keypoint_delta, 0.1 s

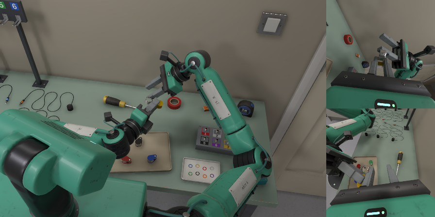R -15 735 751, -73 68 0, -14 -15 98, 37. L 3 745 699, 55 3 84, 22 -97 -11, 17. Camera 961, 3 74 67, 100 -4 0

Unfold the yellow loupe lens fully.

R506502503500500495499500504 L500500501496517502503485498
